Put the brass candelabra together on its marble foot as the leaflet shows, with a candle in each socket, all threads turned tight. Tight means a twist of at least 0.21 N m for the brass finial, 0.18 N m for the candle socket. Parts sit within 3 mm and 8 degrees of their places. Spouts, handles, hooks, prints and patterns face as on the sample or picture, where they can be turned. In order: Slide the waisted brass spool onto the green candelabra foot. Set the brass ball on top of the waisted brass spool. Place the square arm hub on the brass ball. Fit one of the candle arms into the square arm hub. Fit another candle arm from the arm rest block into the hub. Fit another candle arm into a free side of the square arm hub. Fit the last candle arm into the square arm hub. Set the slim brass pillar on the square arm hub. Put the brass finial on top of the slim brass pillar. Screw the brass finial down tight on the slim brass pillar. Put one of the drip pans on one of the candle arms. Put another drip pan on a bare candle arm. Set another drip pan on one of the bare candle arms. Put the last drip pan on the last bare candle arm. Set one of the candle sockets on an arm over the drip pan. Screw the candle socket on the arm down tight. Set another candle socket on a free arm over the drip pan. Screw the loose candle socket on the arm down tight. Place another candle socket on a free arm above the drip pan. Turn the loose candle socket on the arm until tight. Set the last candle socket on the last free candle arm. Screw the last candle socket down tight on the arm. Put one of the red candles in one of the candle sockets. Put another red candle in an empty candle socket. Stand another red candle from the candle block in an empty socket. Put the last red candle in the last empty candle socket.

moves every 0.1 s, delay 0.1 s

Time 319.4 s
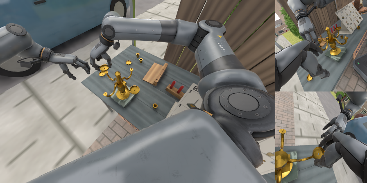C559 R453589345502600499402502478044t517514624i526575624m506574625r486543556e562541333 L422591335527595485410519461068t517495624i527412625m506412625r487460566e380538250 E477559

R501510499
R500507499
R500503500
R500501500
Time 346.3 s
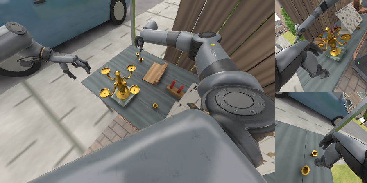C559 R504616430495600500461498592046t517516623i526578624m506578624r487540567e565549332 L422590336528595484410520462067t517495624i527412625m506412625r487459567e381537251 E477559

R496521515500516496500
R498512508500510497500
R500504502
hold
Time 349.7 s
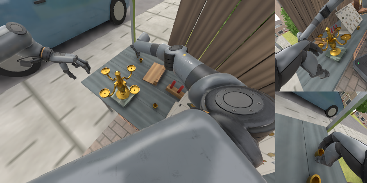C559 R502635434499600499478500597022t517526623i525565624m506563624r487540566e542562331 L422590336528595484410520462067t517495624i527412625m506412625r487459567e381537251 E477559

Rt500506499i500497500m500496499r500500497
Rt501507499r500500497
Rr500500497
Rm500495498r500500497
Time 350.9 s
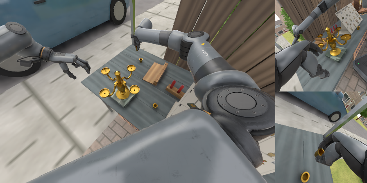C559 R500612431499600499464500593020t517527623i525564624m506562625r487542557e558549333 L422590336528595484410520462067t517495624i527412625m506412625r487459567e381537251 E477559

R487458475499482500500e518477498
R485462472499481500500
R484468470499481500500
R483471470499481500500
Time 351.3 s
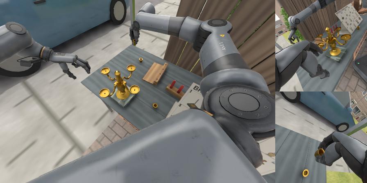C559 R495594421499600499441500581020t517527623i525564624m506562625r486542556e567539332 L422590336528595484410520462067t517495624i527412625m506412625r487459567e381537251 E477559

R483475470499481501500
R483478469499481501500
R483481468499481500500
R482483468499481500500
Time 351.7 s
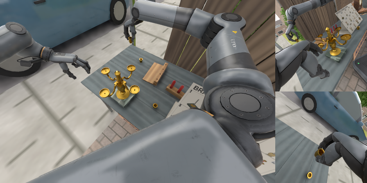C559 R488583408499600499421500562020t517527623i525564624m506562625r486542556e571535331 L422590336528595484410520462067t517495624i527412625m506412625r487459567e381537251 E477559

R483486468499481500500
R483488467499481500500
R482490467499481500500e498494500
R482491468499481500500e496497501
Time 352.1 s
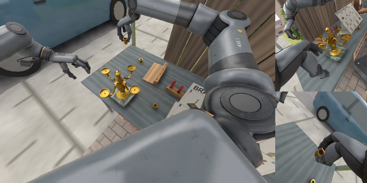C559 R481577394500600498407501537020t517527623i525564624m506562625r486542556e572534330 L422590336528595484410520462067t517495624i527412625m506412625r487459567e381537251 E477559

R483493468499482500500e495500502
R483495467498482500500e494501502
R484496468499482500500e492500503
R483497468499481500500
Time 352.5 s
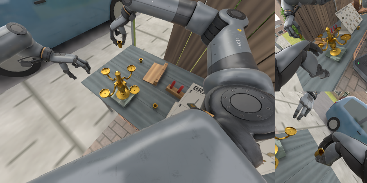C559 R473574380501600497401501511020t517527623i525564624m506562625r486542556e570533331 L422591336528595484410520462067t517495624i527412625m506412625r487459567e381538251 E477559

R483499469499481500500
R483500469499482500500
R484502469499482500500
R484504470500481500500
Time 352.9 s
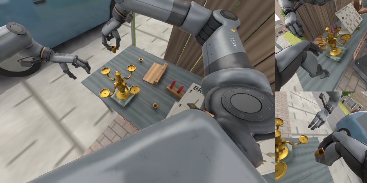C559 R466574366501600497401501483020t517527623i525564624m506562625r486542556e566535332 L422590336528595484410520462067t517495624i527412625m506412625r487459567e381537251 E477559

R485506471500481499500
R485508472499482499500
R486511474499482500500e484505502
R487514477500482500500
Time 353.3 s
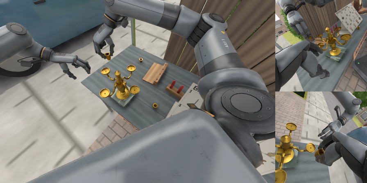C559 R459576354503600497410501456020t517527623i525564624m506562625r486542556e559537334 L422590336528595484410520462067t517495624i527412625m506412625r487459567e381537251 E477559

R490516481500483500500
R493519487499485500500
R497516493499489499500
R499508497
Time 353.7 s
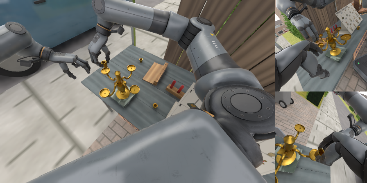C559 R455583346504600497424501435020t517527623i525564624m506562625r486542556e552540335 L422590336528595485410520462067t517495624i527412625m506412625r487459567e381537251 E477559

hold
hold
hold
hold
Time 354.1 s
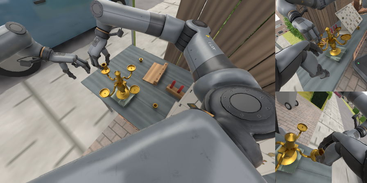C559 R455585345505600497427501432020t517527623i525564624m506562625r486542556e550541335 L422590336528595484410520462067t517495624i527412625m506412625r487459567e381537251 E477559

R498503500501500503500
R497507499501500505500
R498506499500500504500
hold
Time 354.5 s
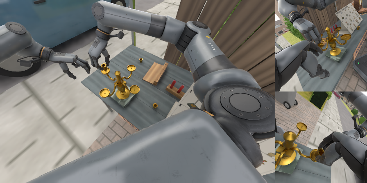C559 R454586345501600498427499432020t517527623i525564624m506562625r486542556e552543335 L422590336528595484410520462067t517495624i527412625m506412625r487459567e381537251 E477559

hold
hold
R500502500
R500504500
R500506500
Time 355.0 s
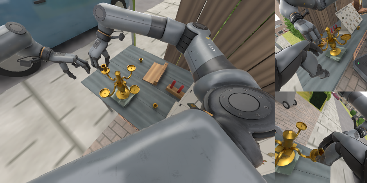C559 R453587345499600498427498432020t517527623i525564624m506562625r486542556e552544335 L422590336528595484410520462067t517495624i527412625m506412625r487459567e381537251 E477559

R500505500e499498500
hold
R500500500
hold
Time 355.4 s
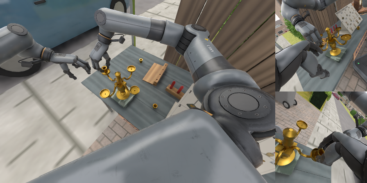C559 R453591345500600498427498432020t517527623i525564624m506562625r486542556e552545334 L422591336528595485410520462067t517495624i527412625m506412625r487459567e381538251 E477559

hold
R500500500500517500500
R500500501501535499500
R501500501502544499500
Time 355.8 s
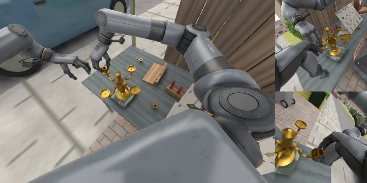C559 R453591345500600498421498439020t517527623i525564624m506562625r486542556e554545334 L422592336528595484410520462067t517495624i527412625m506412625r487459567e381538251 E477559

R500500500501546499500
R500500499501546500500
R499500499501546500500
R499500499501547499500
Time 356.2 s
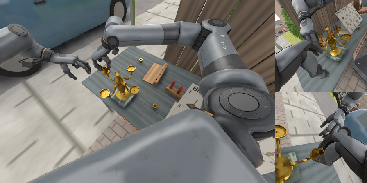C559 R453591345501600500400501501020t517527623i525564624m506562625r486542556e565540332 L422591336528595484410520462067t517495624i527412625m506412625r487459567e381538251 E477559

R500500500501551499500
R500500500501555499500
R499500500501557499500
R499500501502556498500
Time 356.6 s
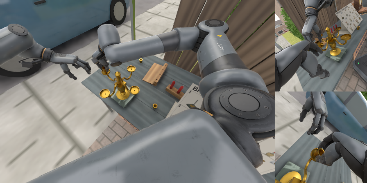C559 R453591345503600499427503568020t517527623i525564624m506562625r486542556e562541333 L422591336528595484410520462067t517495624i527412625m506412625r487459567e381538251 E477559

R500500501502551498500
R500499500502542498500e459503500
R500499500501524498500
R500499500500509499500
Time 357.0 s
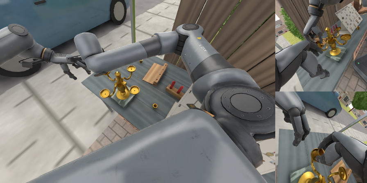C559 R454591345503600498491502600020t516527623i525564624m506562625r486542556e545544335 L422592336528595484410520462067t517495624i527412625m506412625r487459567e381538251 E477559

hold
hold
R500500500500498499500t502507498i500498499m500496498
R500500500500494499500t501502500i500499500m500499500
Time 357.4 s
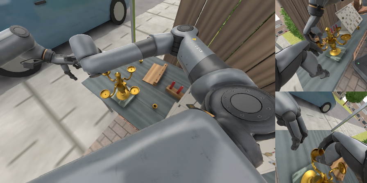C559 R454592345504600498499502600020t516526624i525564624m506562625r486542556e543545334 L422593336528595484410520462067t517495624i527412625m506412625r487459567e381538251 E477559

R501500500499482500500t500499500i500501500m500501500
R501500499498469501500t499499500i500501500m500502500
R501501499497456501500t499498500i500502500m500503500
R502501499497447501500t499498500i500502500m500503500e543494496
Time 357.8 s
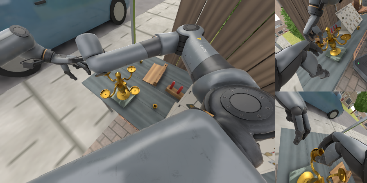C559 R454592345504600498473503596023t517525624i525565624m506563625r486542556e550545335 L422593336528595485410520462067t517495624i527412625m506412625r487459567e381538251 E477559

R502501499497444501500t500495500i501506500m500507500r500499502
R501500498497445502500t500498500i501506500m500507500r500499505e528488495
R501500499497448502500i500505500r500498506
R501500501498451501500i500501500r500498506
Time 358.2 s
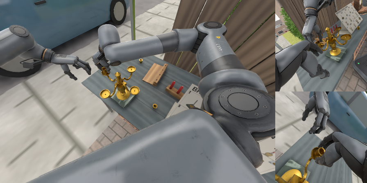C559 R454592344505600498412505548033t516521624i526571624m506570625r487542559e564541333 L422592336528595484410520462067t517495624i527412625m506412625r487459567e381538251 E477559

R500500502498453501500r500499505
R500500501498453501500r500500504
R500500500498451500500i500499500
R500500500498447500500
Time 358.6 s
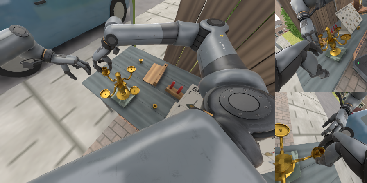C559 R454592345504600499402504479034t516522624i526572625m506572625r487540565e562541333 L422592336528595484410520462067t517495624i527412625m506412625r487459567e381538251 E477559

R499499500498445500500
R499499500498450500500e450502501
R499500500498459500500
R500500499499476500500
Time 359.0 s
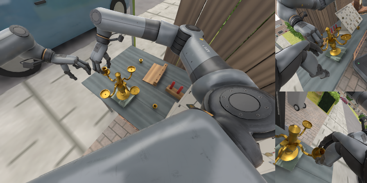C559 R454592345503600499444501417034t516522624i526572625m506572625r487540566e545544334 L422592336527595484410520462067t517495624i527412625m506412625r487459567e381538251 E477559

R501500499
hold
hold
hold
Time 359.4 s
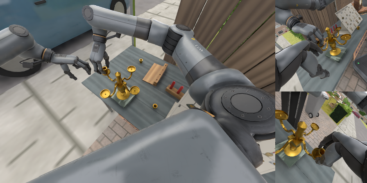C559 R454592345503600499462500407034t516522624i526572625m506572625r487540566e538544334 L422592336528595485410520462067t517495624i527412625m506412625r487459567e381538251 E477559

Rt501501500m500499500
Rt501505500i500496500m500494500
hold
Rt500505500i500495500m500494500
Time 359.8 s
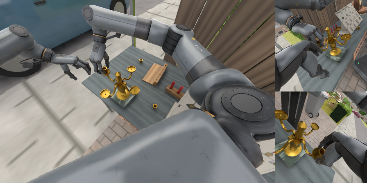C559 R454592345503600499462500407031t517523624i526571625m506570625r487540566e538544334 L422592336528595484410520462067t517495624i527412625m506412625r487459567e381538251 E477559

Rt500504500i500495500m500499500
Rt500504500i500496500
Rt500499500i500495500m500501499
Rt500503499i500499500m500496499
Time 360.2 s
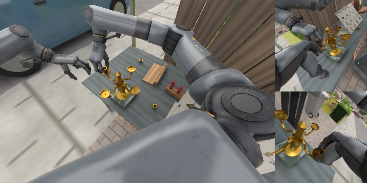C559 R454592345503600499462500407023t517527624i525565625m506567625r487540566e538544334 L422592336528595484410520462067t517495624i527412625m506412625r487459567e381538251 E477559

Rt500507498i500497499m500494498r500500498
Rt500509498r500500497
Rm500496499
R500500500501510500500i500497499r500500497
R500500500501525500500r500500497
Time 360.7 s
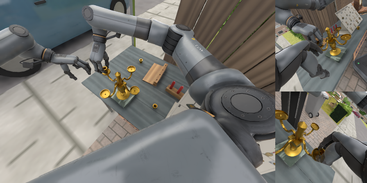C559 R454592345503600499461500408021t517528624i525565625m506566625r487540564e538544334 L422592336528595484410520462067t517495624i527412625m506412625r487459567e381538251 E477559

R501499500501539500500
R501499500501548500500r500500497e547493499
R500500500501551500500t502508498i500496499m500495498
R499499499501550500500t502509498m500494498r500501497e537484496
